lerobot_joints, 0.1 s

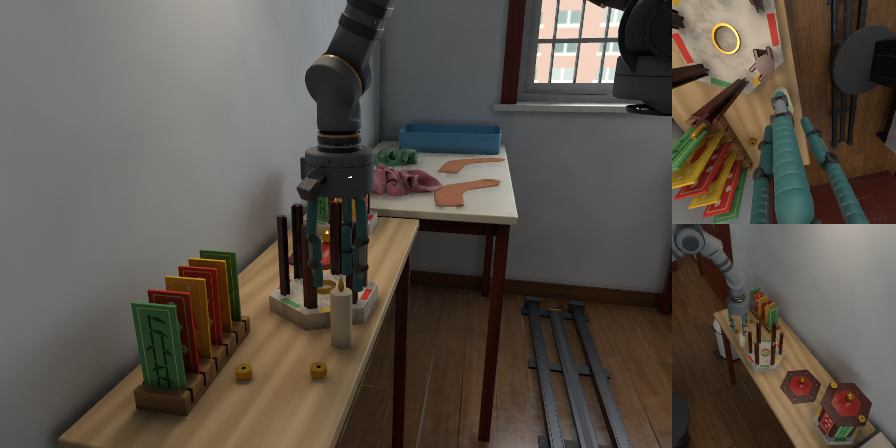R joints 4 10 54 98 -8 32 37, 596 -113 883, 0 0 -100, -86 -51 0, 57. Torso joints 853. Base. Camera 397 611 1214, 26 -91 -31, -96 -27 -1
{"j1.pos": 4.4, "j2.pos": 10.3, "j3.pos": 54.4, "j4.pos": 98.3, "j5.pos": -8.4, "j6.pos": 31.5, "j7.pos": 37.2, "grip.pos": 44, "t1.pos": 853.0, "forward.pos": 0.0, "left.pos": 0.0, "turn_left.pos": 0.0}

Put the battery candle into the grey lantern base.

{"j1.pos": 4.4, "j2.pos": 10.6, "j3.pos": 57.8, "j4.pos": 97.5, "j5.pos": -7.7, "j6.pos": 28.5, "j7.pos": 37.9, "grip.pos": 44, "t1.pos": 853.0, "forward.pos": 0.0, "left.pos": -0.2, "turn_left.pos": 0.0}
